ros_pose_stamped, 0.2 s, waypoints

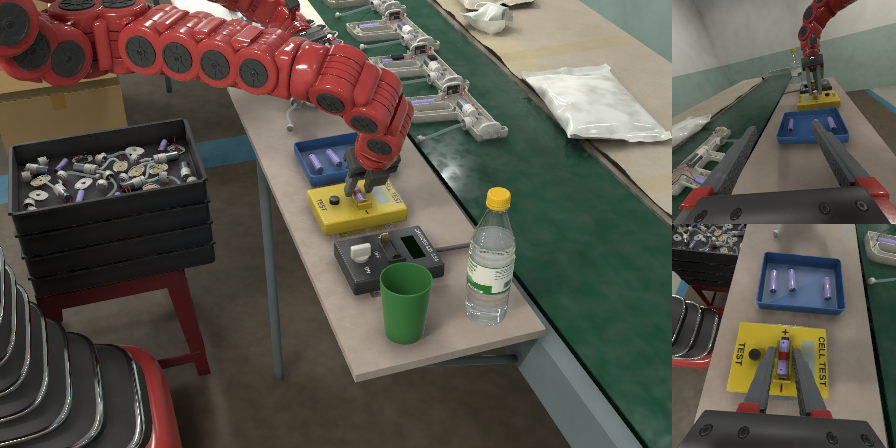R 634 -181 58, 0 56 -83, 100 0 -1, 24. L 687 130 119, 22 -96 -19, -97 -20 -12, 80. Camera 251 -1324 862, 23 77 -59, 95 -30 -2
right_pose: {position: {x: 0.6337, y: -0.1811, z: 0.0576}, orientation: {x: -0.678, y: -0.674, z: -0.206, w: 0.209}}
right_gripper: {position: 0.0244}
left_pose: {position: {x: 0.6872, y: 0.1305, z: 0.1191}, orientation: {x: 0.572, y: -0.515, z: 0.523, w: 0.366}}
left_gripper: {position: 0.0800}

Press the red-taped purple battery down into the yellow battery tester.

right_pose: {position: {x: 0.6340, y: -0.1906, z: 0.0848}, orientation: {x: -0.678, y: -0.674, z: -0.207, w: 0.209}}
left_pose: {position: {x: 0.6870, y: 0.1306, z: 0.1194}, orientation: {x: 0.571, y: -0.516, z: 0.524, w: 0.365}}
